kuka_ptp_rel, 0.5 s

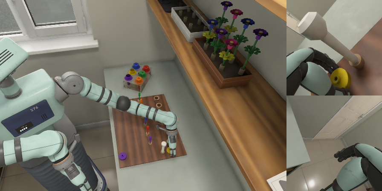R joints 126 34 -99 95 -115 80 -113, 481 38 363, 0 0 -100, 100 0 0, 81, tips 13 -10 103, 18 89 104, 3 90 105. L joints 28 42 15 49 87 -84 -39, 502 522 22, 0 0 -100, -87 49 0, 42, tips 13 -10 105, 18 -64 106, 3 -65 106. Torso joints 339. Base. Camera 800 37 1096, -50 45 -74, 66 75 1

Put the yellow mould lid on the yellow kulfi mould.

L: PTP_REL {A1 -0.45, A2 0.42, A3 -0.01, A4 1.81, A5 0.49, A6 -1.08, A7 1.75}
L: GRIP(24.1)
L: SET_thumb({thumb_x 0.5, thumb_y -7.6, thumb_z -2.0})
L: SET_index({index_x 0.1, index_y 5.6, index_z -1.6})
L: SET_middle({middle_x -0.1, middle_y 1.0, middle_z -1.6})
